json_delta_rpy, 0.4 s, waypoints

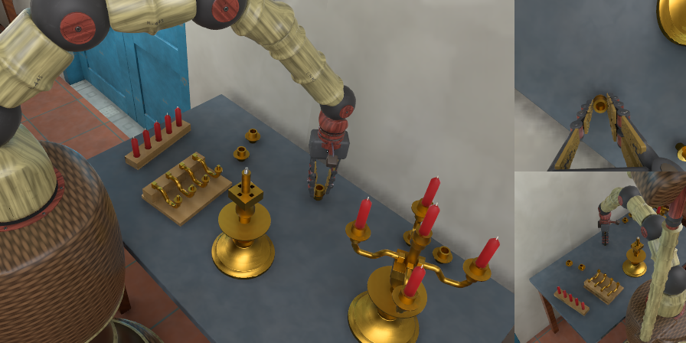R 708 -186 788, -1 0 -100, -77 64 1, 28. Base. Camera -22 -741 1700, 48 53 -70, 77 -64 4

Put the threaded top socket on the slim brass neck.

{"arm": {"position": {"x": -9.2, "y": -1.3, "z": 32.5}, "rotation": {"roll": 0.0, "pitch": -0.2, "yaw": 1.5}, "grip": 0.00}}
